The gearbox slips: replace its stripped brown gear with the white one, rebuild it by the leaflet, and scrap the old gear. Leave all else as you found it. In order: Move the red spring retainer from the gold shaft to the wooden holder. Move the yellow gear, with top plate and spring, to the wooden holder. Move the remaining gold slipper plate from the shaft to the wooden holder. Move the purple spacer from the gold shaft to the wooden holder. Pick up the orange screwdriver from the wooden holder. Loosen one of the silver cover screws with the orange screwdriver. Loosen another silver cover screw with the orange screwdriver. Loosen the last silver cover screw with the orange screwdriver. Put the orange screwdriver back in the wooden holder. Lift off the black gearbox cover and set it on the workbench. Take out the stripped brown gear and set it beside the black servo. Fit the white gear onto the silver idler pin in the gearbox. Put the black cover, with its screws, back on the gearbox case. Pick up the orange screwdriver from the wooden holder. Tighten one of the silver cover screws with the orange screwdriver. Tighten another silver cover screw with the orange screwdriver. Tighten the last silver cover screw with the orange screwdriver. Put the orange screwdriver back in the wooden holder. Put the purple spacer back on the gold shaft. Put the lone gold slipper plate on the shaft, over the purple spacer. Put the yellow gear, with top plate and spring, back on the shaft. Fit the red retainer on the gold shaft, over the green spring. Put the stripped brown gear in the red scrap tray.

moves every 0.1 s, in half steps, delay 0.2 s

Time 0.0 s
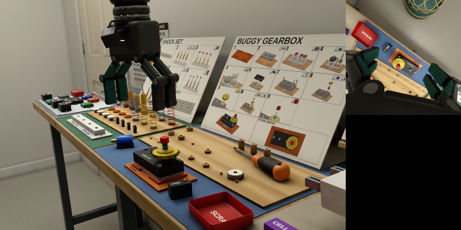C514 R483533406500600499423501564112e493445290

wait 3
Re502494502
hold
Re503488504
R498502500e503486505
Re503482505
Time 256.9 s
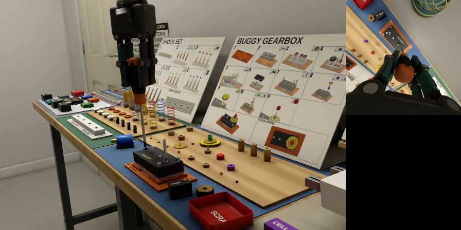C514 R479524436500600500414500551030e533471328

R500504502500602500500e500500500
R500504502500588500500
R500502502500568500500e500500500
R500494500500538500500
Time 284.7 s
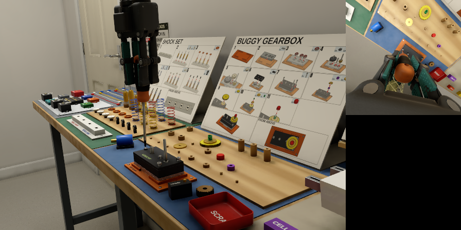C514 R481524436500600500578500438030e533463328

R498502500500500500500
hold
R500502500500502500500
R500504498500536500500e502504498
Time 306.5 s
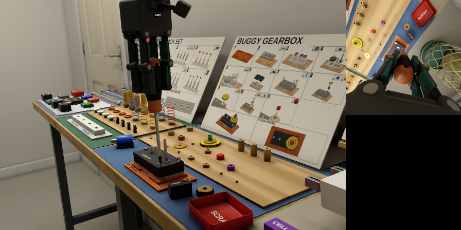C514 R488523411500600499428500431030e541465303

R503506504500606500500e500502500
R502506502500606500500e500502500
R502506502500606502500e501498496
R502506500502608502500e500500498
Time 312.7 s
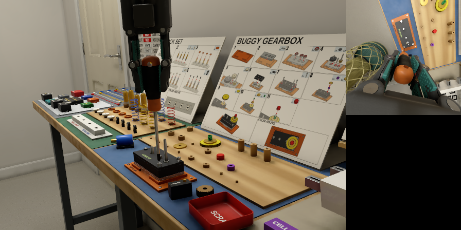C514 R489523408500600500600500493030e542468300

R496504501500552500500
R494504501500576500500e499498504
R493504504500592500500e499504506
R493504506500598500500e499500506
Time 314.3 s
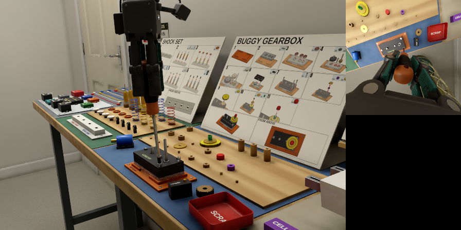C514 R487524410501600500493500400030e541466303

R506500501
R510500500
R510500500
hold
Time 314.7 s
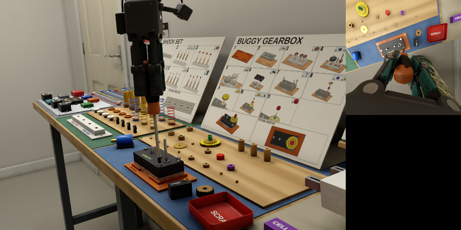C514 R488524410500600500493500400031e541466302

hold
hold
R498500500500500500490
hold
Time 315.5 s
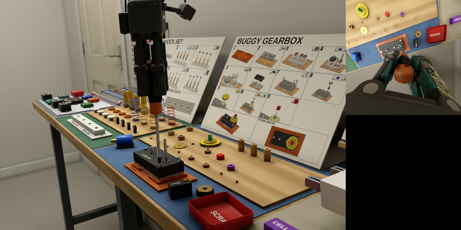C514 R489524410500600500493500400030e541466302

hold
R498502500
R498504500
Re502510498
R500504500
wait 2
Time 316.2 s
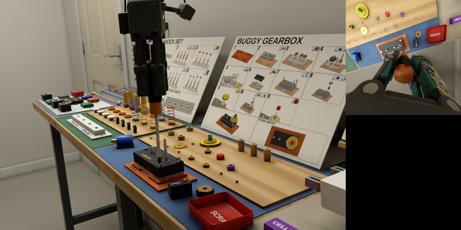C514 R489524410501600500493500400030e541467302

R500504500500542500500e500502500
R500504502500586500500
R500504502500604500500e499498504
R500504502500606500500
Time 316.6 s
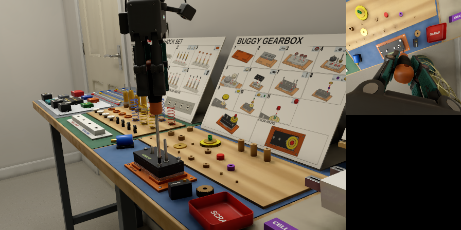C514 R489524410500600501473501404030e541467302

R500504500500604500500e500500500
R500504500500606500500e500504500
R500504500500606502500
R500504500500606502500e501498496
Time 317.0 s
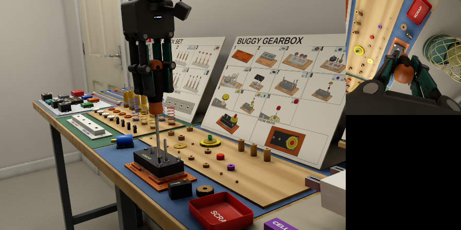C514 R489524410500600500418500442030e541466302

R500504500500604500500e500500500
R498504500500606500500e500500500
R500504500500606502500e498500502
R500504500500606502500e500504500
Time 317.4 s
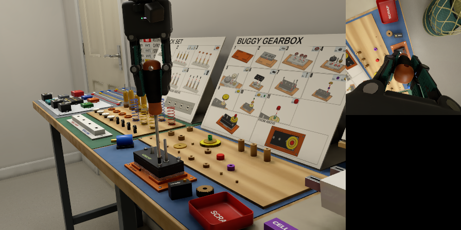C514 R489524410501600500403500526030e541465302

R500504500500606502500
R498504500500606502500e501498496
R498504500500606500500e500502500
R498504500500600500500
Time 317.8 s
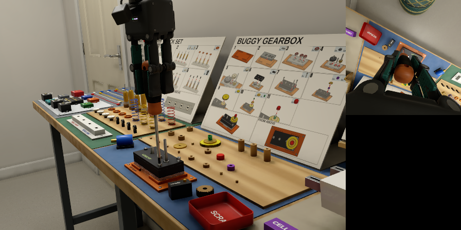C514 R489524410500600500450500587030e541465302

R500504500500566502500e501500496
R500504500500526502500
R500496500
R498488500500496500500
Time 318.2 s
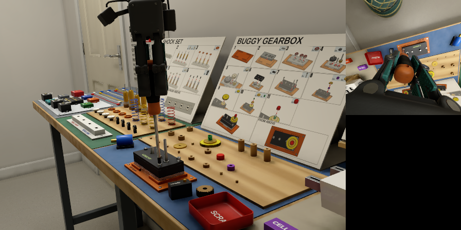C514 R489524410500600500504500600030e541464302

R498486500500462500500e500498500
R498492500500422498500e502502498
R500498500500400498500e502504498
R500500500500394500500
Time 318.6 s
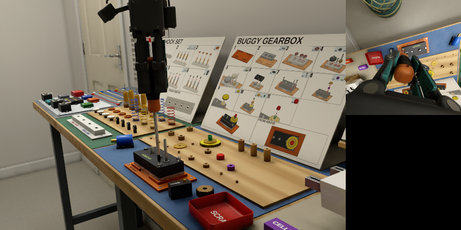C514 R489522410500600500487500599030e541464302

R500498500500396500500e500504500
R498498500500398498500
R498500500500396498500e500508502
R498500502500396500500
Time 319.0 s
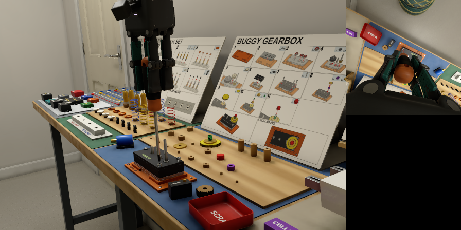C514 R489522410500600500421500562030e541465302

R500500502500396500500e500504500
R500500500500396500500e500506500
R498500500500396500500e500506500
R498498500500396498500e502504498
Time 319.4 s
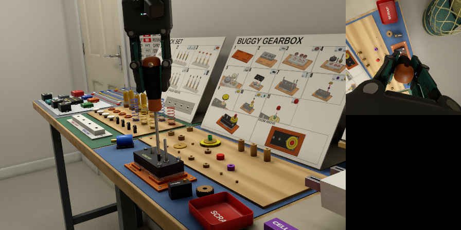C514 R489522410500600500400500498030e541465302

R498500500500396498500
R498500500500396500500e500502500
R500500500500396500500e500506500
R500500500500396500500e502508498
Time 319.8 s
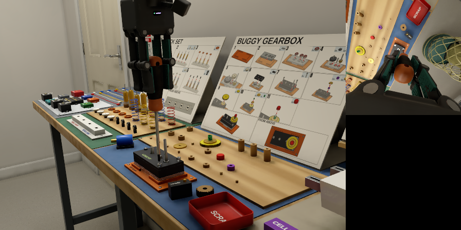C514 R489522410500600500437500422030e541466302

R500498500500396500500e500502500
R498498500500396498500e502504498
R498498500502396498500
R498498500500396500500e500500500
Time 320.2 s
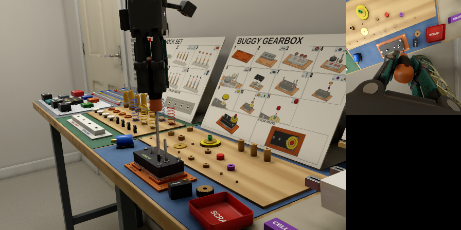C514 R489522410500600500501500400030e541467302

R498500500500396500500e500506500
R498500500500396500500e500506500
R500498500500398500500e500502500
R500498500500412500500
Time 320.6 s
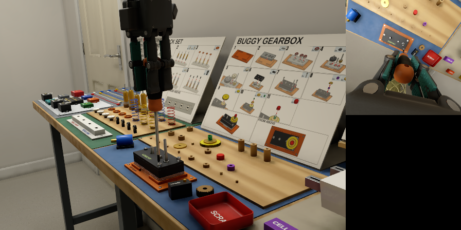C514 R489522410500600500571500430030e541468302

R498500500500432498500e502504498
R498508500500460498500
R500514500
R500510500
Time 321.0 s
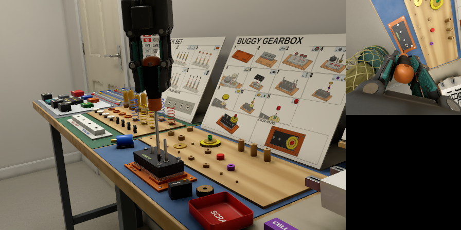C514 R489522410500600500599500487030e541468302

hold
R498504500500500500500
hold
R500504500500506500500
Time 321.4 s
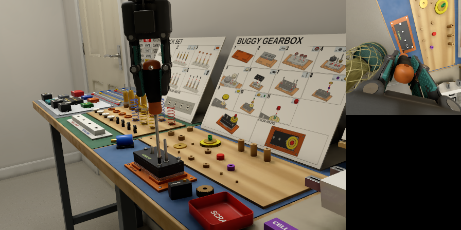C514 R489524410501600500600499493030e541469302

R500504500500540500500e500502500
R500504502500580500500e502504498
R500504502500600500500
R502504502500606500500e500498500
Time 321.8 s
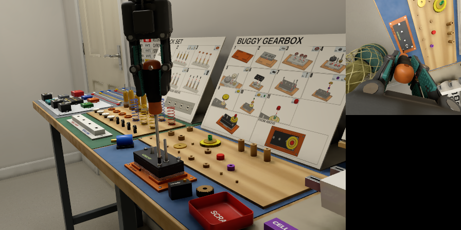C514 R489524410500600500598500482030e541469302

R502504500500606500500e500506500
R500504500500606502500
R500504498500606500500e500500500
R500504498500606500500
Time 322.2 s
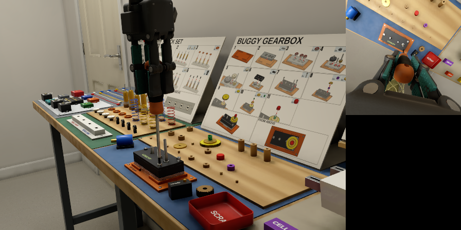C514 R489524410500600500559500420030e541469302

R500504500500606500500e500502500
R500504500500608502500
R498504498500606500500e500504500
R498504498500606500500
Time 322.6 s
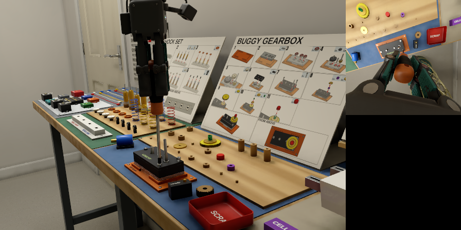C514 R489524410500600500485500401030e541468302

R498504498500606500500e500504500
R498504500500604502500
R498504500500604502500e501500496
R498504500500606500500e500502500
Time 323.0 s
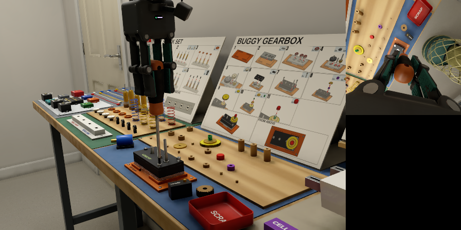C514 R489524410500600500414500448030e541467301

R498504500500606500500
R498504500500606500500e500496500
R498504500500606500500e502504498
R498504500500606500500e502504498
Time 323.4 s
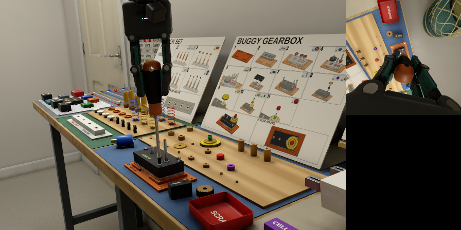C514 R489524410500600500401500514030e541467301

R498504502500604500500
R498504502500606500500e500498500
R498504502500602500500e502504498
R498504500500588500500
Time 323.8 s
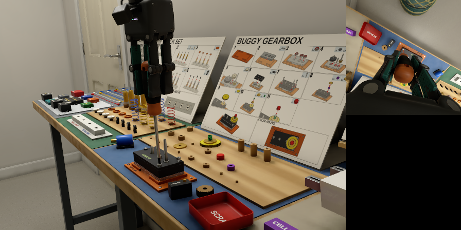C514 R489524410500600500440500580030e541466302

R498504500500570500500e500498500
R498496500500540500500
R500488500500510500500
R500486500500464500500e500496500
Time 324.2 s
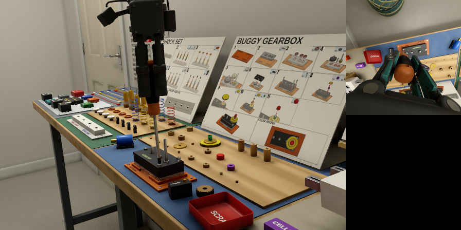C514 R489524410500600500500500600030e541466302

R498492498500420500500e500500500
R498498500500400500500e500502500
R500500500500398498500e502506498
R502498500500396498500e500504500
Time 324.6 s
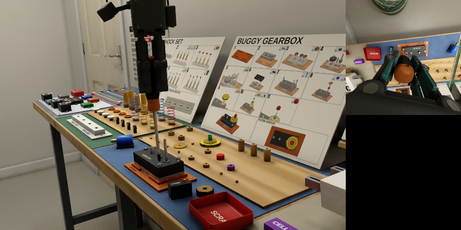C514 R489522410500600500468500595030e541466301

R500500498500396500500e500506500
R500500500500396500500
R502498502500396498500e500498500
R500500500500396498500e500504500
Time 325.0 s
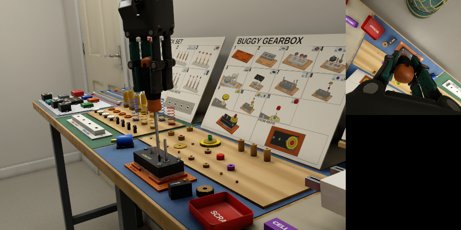C514 R489522410500600500411500546030e541466301

R500500500500396500500e500506500
R500498502500396500500e502504498
R500500502500396498500e500506502
R500500502500394498500
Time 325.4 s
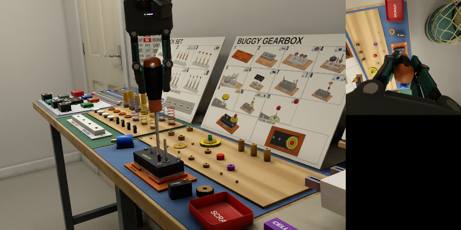C514 R489522410500600500402500479030e541467301

R498500502500396500500e500500500
R498498500500396500500e500506500
R500498500500394500500e500506500
R500498502500394500500e500500500
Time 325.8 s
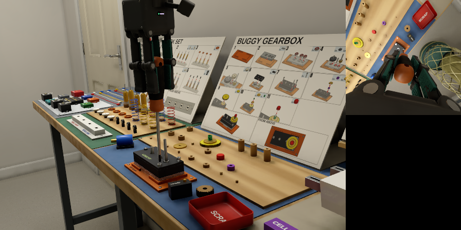C514 R489523410500600500453500412030e541468302

R498502502500396500500e499504504
R496500503502396498500e499506504
R498498500502398498500
R498500498500396500500e500506500
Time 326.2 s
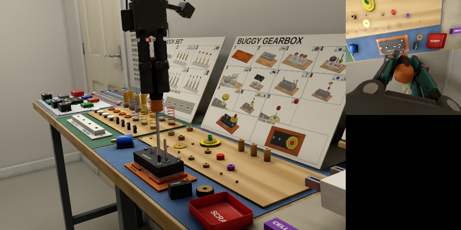C514 R489523410500600500521500402030e541469302

R498498500500396500500
R498502500500398500500e500504500
R498498500500412500500
R498498500500432500500e500502500
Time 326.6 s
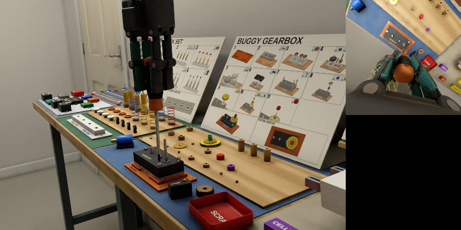C514 R489523410500600500583500444030e541469302

R498504500500460498500
R498516500
R500512500500498500500
hold
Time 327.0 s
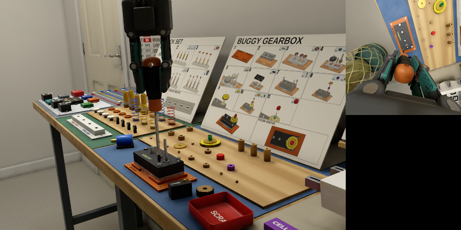C514 R489523410501600500600499493030e541469302

R500504500
hold
R498504500498504500500
R500504500500540500500e500506500
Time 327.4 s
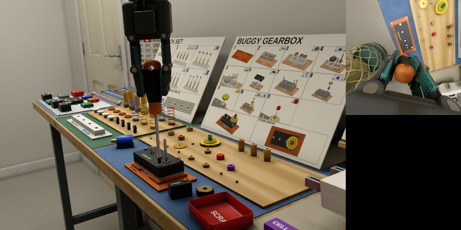C514 R489524410500600501600500493030e541470302

R502504502500580500500e502508498
R502504502500600502500
R502504500500604500500e500502500
R502504500500606500500
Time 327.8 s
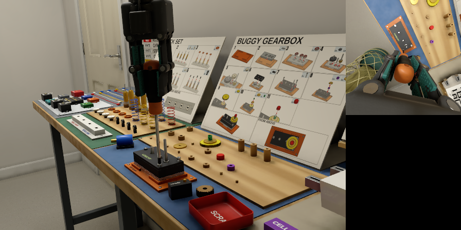C514 R489524411500600500594500465030e541470302

R502504498500608500500e501506496
R502504498500606502500
R500504498500606500500e501500496
R500504498500606500500e500504500
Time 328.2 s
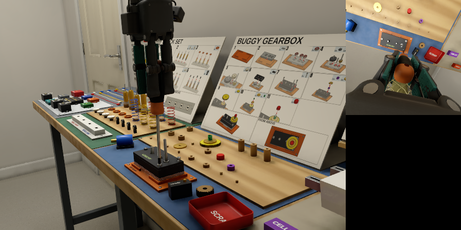C514 R490524410500600500542500409030e541470302

R498504498500606500500
R500504498500608502500e500496498
R498504498500606500500e500502500
R498504498500604500500e500506500
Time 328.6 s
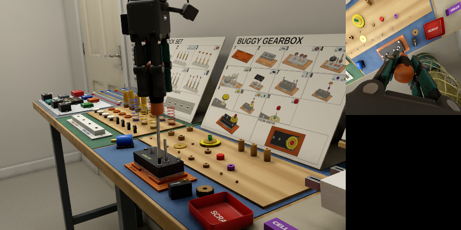C514 R490524410500600500457500410030e541469301

R498504498500604500500
R498504498500602500500e500502500
R498504500500602500500
R498504500500604500500e500498500
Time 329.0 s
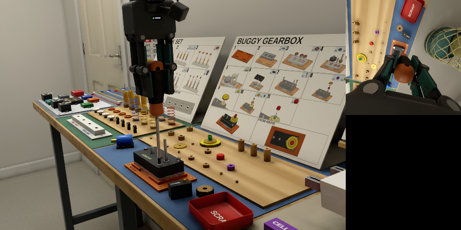C514 R489524409500600500406500466030e542469301

R496504501500604500500e502502498
R496504501500604500500
R496504503500604500500e500502502
R496504503500604500500
